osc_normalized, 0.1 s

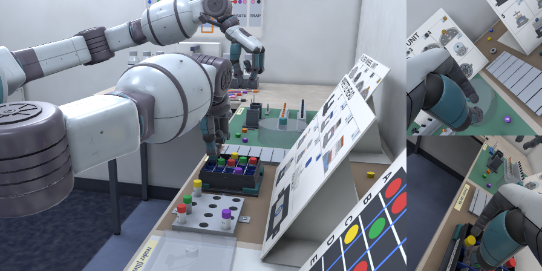R 697 362 64, 3 4 -100, 4 100 4, 9, tips 21 37 153, 23 79 155, 9 54 93. L 723 674 201, -1 0 -100, -97 25 1, 1, tips 21 -42 153, 24 -73 155, 9 -55 93. Camera 906 -564 407, -24 92 -30, 97 25 0

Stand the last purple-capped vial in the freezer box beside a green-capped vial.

[0.021, -0.058, 0.067, 0.001, 0.000, -0.132, 0.80, -0.001, -0.011, 0.006, -0.003, 0.006, 0.000, 0.000, 0.000, 0.000, 0.000, 0.000, 0.000, 0.000, 0.000, 0.000, 0.99, 0.000, 0.000, 0.000, 0.000, 0.000, 0.000, 0.000, 0.000, 0.000]
